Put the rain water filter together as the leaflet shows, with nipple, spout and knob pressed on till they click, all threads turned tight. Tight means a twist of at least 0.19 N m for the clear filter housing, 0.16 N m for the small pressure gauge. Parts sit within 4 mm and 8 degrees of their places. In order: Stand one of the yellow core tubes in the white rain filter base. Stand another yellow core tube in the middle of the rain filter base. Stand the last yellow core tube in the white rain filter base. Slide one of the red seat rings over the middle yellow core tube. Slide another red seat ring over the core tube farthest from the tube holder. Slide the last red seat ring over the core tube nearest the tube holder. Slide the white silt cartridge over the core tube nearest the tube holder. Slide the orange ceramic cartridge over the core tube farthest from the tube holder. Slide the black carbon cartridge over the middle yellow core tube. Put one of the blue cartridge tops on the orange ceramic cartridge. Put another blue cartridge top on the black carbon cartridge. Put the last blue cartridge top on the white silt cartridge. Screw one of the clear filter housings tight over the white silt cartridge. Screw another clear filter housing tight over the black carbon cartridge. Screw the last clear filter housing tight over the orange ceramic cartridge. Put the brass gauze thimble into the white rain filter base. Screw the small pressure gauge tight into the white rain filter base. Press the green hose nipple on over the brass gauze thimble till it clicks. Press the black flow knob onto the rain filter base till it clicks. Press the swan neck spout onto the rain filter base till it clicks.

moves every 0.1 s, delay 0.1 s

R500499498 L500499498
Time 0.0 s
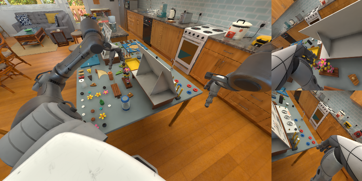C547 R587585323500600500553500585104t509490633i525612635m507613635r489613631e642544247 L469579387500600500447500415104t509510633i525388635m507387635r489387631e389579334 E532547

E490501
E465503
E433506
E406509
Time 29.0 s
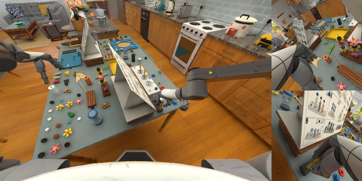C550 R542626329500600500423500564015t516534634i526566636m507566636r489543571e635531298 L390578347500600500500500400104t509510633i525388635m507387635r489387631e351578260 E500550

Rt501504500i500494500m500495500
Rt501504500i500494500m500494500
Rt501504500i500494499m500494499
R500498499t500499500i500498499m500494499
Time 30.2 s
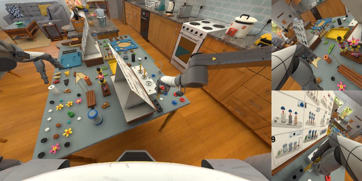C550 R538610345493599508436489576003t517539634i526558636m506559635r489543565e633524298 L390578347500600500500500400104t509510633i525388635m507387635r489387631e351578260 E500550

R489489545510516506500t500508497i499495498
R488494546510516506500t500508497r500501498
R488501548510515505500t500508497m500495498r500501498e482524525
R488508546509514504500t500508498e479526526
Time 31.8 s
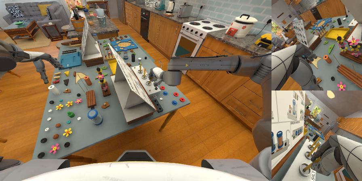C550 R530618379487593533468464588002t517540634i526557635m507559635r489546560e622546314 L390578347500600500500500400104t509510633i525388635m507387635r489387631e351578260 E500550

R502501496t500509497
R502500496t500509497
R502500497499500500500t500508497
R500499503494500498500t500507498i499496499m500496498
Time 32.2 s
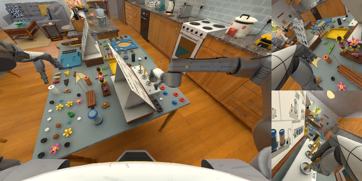C550 R530619378487593533468464588002t517540634i526557635m507559635r489546560e622547313 L390578347500600500500500400104t509510633i525388635m507387635r489387631e351578260 E500550

R497498509489500495500t499506498i499497499r500500501
R495497512486500494500t500507498m500497499
R495497513485500494500t500508498
R496497513485500495500t500509497i499496499m500496498
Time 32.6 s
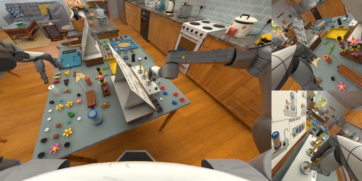C550 R529619381494598518466481592002t517539634i526557635m507559635r489546561e617541318 L391578347500600500500500400104t509510633i525388635m507387635r489387631e351578260 E500550

R496498512486500496500t500509497
R498501507491500498500t500509498r500500499e483492510
R500504502497500499500t500507498e492499505
R501506499t499506499i498497499m499496499r499500500
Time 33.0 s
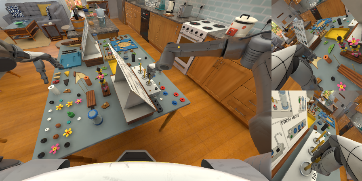C550 R527619385499600501466498594002t517540634i527557636m507559635r489546561e608535323 L391578347500600500500500400104t509510633i525388635m507387635r489387631e352578260 E500550

R501506498t499506498r500500501
Rt500506498r500500502
Rt500507498
R501502499t500508497m500497498
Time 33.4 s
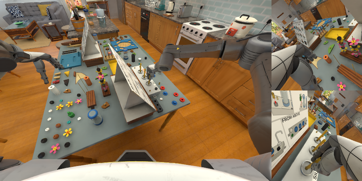C550 R527621385499600502466498594002t517539634i526557636m506559636r489546562e608536324 L391578347500600500500500400104t509510633i525388635m507387635r489387631e352578260 E500550

Rt500509497i499496498m500496498r500500499
Rt500507498i499497499m500497499
Rt500502500i500499500m500499500r500500499
R502500498t500499500i500501500m500500501r500500501
Rt500499500m500501500
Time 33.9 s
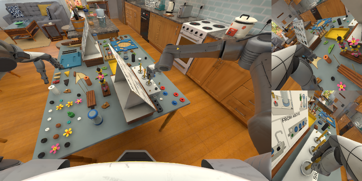C550 R527621385499600502466498594003t517539634i526557636m506559636r489546562e608536324 L391578347500600500500500400104t509510633i525388635m507387635r489387631e352578260 E500550

Rt500499500i500501500m500501500
Rt500499500i500501500m500502500
R501498499t500497500i499503500m500504500
R501488499t499494500i500509500m500509500r500499502
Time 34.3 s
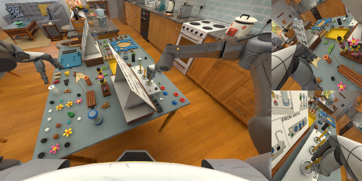C550 R527621385499600501466498594006t516537634i526559636m506560636r489546563e608536323 L391578347500600500500500400104t509510633i525388635m507387635r489387631e352578260 E500550

R503477499t499491500i500513500m500510500r500498505
R514472497r500498506
R528472495t500497500i500505500r500499505
R542482494t500501500r500499504
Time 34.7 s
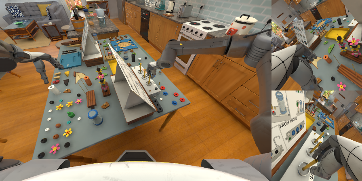C550 R530614385499600502466498594025t515529634i526571636m506571636r489544567e611532321 L391578346500600500500500400104t509510633i525388635m507387635r489387631e352578259 E500550

R549495494t500501500r500500502
R544504495r500500501
R533508496
R518506497
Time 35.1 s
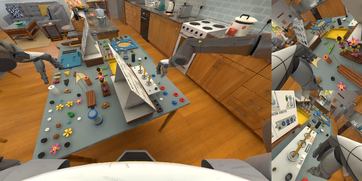C550 R547610383499600502466498594026t515529634i526572636m506571636r489543571e623529311 L390578347500600500500500400104t509510633i525388635m507387635r489387631e351578260 E500550

hold
hold
hold
hold
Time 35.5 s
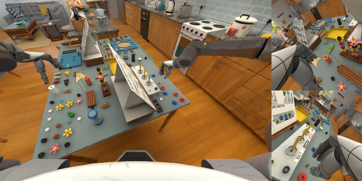C550 R552612383499600502466498594026t515529634i526572636m506571636r489543571e626530308 L390578347500600500500500400104t509510633i525388635m507387635r489387631e351578260 E500550

Rt499496501i499506501m500496497
Rt497484502i497519502m499483484
Rt495471501i494531501m499477466
Rt495467498i493531498m500481458
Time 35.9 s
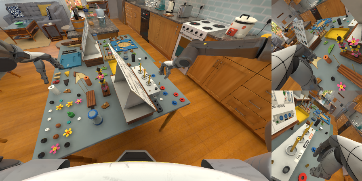C550 R552612383499600502466498594032t514524636i524580637m506564630r489543571e626530308 L390578347500600500500500400104t509510633i525388635m507387635r489387631e351578260 E500550

Rt497477496i494520496m501494465
hold
Rm501501492
hold
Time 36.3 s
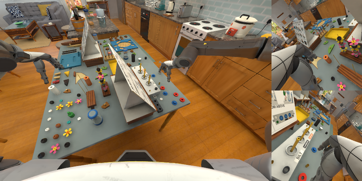C550 R552612383499600502466498594072t509491633i517612634m506547583r489543571e626530308 L390578347500600500500500400104t509510633i525388635m507387635r489387631e351578260 E500550

hold
Rm500500499
R501499499
R504502497500504502500t501507501i500493501
R509506492498511505500t502510501i500489501
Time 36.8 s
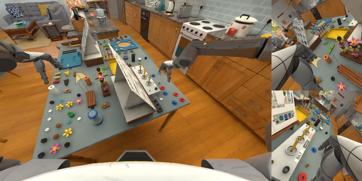C550 R552612383499600502466498594073t509490633i517612634m507547580r489543571e626530308 L390578347500600500500500400104t509510633i525388635m507387635r489387631e351578260 E500550

R513513488498519509500t502512501i500488501
R514521487498527512500t502510500i500490500
R514526488499531514500t502510497i500490496
R512529488500532514500t502510494i499489493e505522497
